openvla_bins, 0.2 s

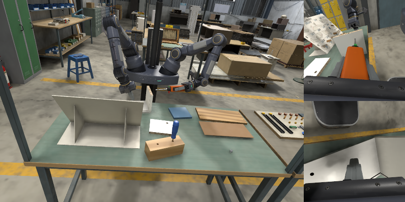R -141 -20 1275, 32 78 54, 95 -28 -15, 0. L 173 -87 1298, -95 27 -14, -19 -17 97, 42. Base. Camera 682, 11 -86 -49

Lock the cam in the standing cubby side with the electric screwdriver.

128 128 128 128 128 128 0 121 161 146 128 126 128 74 128 128 128
